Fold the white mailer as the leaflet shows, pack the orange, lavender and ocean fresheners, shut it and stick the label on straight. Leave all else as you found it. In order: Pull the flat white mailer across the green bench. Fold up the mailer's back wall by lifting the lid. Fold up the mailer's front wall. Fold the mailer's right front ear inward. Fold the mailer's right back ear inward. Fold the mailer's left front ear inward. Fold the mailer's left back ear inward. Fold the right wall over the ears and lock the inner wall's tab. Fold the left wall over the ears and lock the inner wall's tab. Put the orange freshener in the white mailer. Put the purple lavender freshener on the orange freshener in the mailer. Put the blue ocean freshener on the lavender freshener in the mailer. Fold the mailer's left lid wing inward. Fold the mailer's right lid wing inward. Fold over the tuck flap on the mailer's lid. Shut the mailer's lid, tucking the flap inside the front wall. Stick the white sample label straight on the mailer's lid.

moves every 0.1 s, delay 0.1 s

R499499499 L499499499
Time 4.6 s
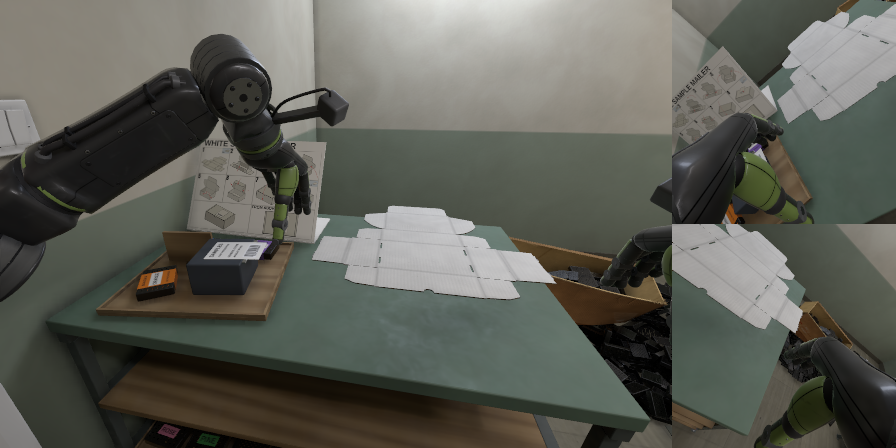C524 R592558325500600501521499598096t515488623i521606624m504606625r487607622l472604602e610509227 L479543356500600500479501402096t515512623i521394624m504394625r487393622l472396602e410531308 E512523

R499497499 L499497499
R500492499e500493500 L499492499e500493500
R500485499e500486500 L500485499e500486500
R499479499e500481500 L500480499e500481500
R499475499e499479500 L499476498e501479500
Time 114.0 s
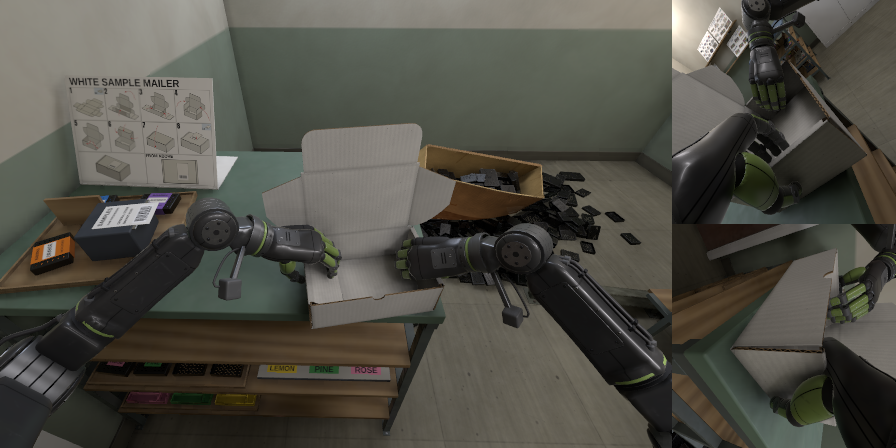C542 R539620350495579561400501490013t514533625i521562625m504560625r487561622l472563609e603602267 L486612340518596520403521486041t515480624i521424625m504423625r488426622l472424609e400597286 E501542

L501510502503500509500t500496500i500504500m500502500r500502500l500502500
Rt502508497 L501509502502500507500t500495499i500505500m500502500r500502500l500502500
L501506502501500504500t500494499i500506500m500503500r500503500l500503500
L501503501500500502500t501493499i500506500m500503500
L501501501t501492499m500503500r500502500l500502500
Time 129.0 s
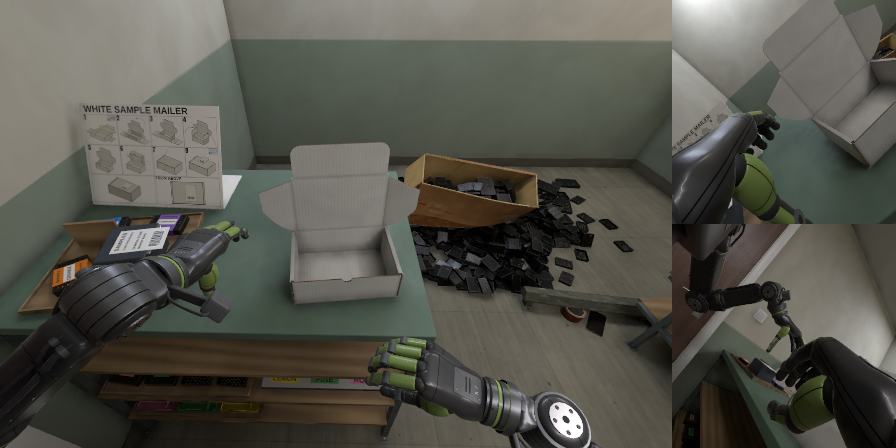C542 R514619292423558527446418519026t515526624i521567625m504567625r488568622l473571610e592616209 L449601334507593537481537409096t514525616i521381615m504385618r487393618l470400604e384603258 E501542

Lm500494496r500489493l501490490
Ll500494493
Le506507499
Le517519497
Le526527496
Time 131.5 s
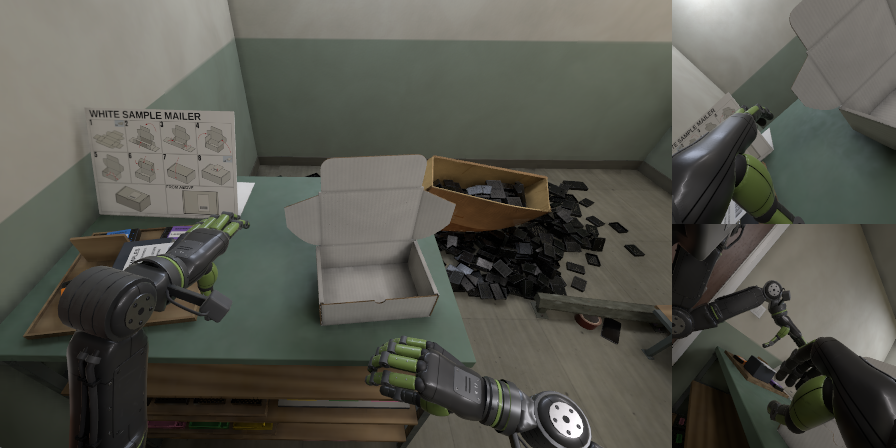C543 R515619291423558527445419520026t515526624i521567625m504567625r488568622l473571610e595616206 L450602333508593536482537409096t516536606i521370607m504370608r487370605l469375583e426627253 E501542

B515524466
B522534453
B524536451
B521531460
B512518478
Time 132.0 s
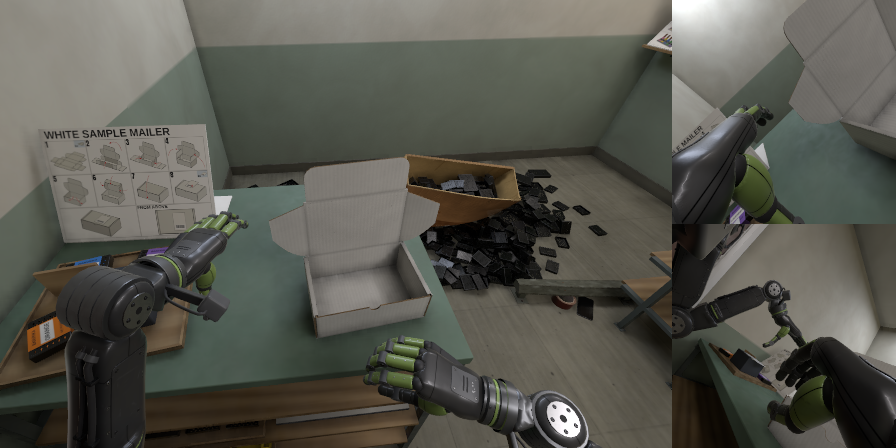C542 R513618293423558527446418519026t515526624i521567625m504567625r488568622l473571610e591617210 L448601334507593537482537409096t515536606i521370607m504370608r487370605l469375583e423627256 E501542

hold
hold
hold
hold
hold
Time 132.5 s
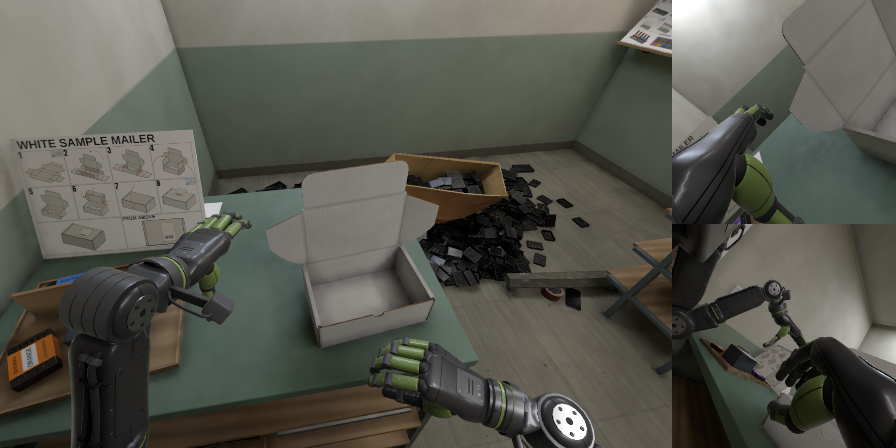C542 R514618292423557527446418519026t515526624i521567625m504567625r488568622l473571610e590616209 L449600334507593537481538409096t516536606i521370607m504370608r487370605l469375583e422627257 E501542

hold
hold
hold
hold
E511501
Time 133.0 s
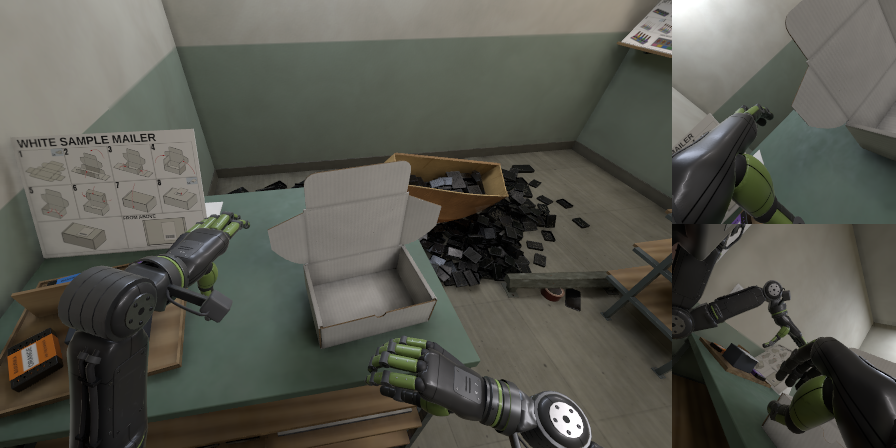C542 R514618292423558527446418519026t515526624i521567625m504567625r488568622l473571610e592616209 L449601334507593537481537409096t515536606i521370607m504370608r487370605l469375583e423627256 E501542

E535503
E564505
E584507
E584507
E561505
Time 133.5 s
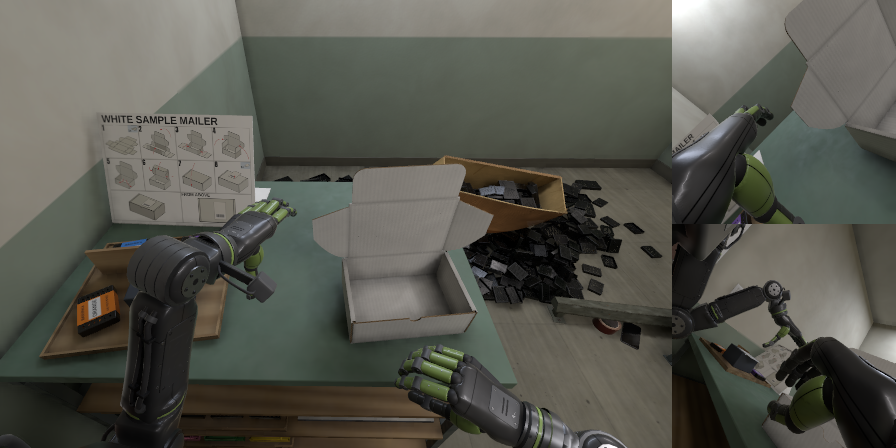C543 R527618287431558543451418531026t515526624i521567625m504567625r488568622l473571610e585616188 L473600342515593534462537415096t515536606i521370607m504370608r487370605l469375583e431627271 E514543

hold
hold
hold
hold
hold
